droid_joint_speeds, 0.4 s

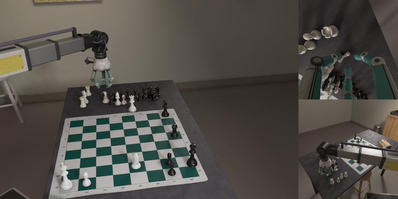R joints 9 116 116 0 -90 13, 716 -100 54, 0 0 -100, 93 -36 0, 38, tips 0 -27 146, 23 13 146, -23 13 146. Torso joints 560. Camera -313 -1170 690, 72 54 -45, 59 -81 -2

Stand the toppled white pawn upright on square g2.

[0.00, 0.000, 0.000, 0.00, 0.00, 0.00, 0.73, 0.000, 0.000, 0.000, 0.000, 0.000, 0.000, 0.000, 0.000, 0.000, -0.010]
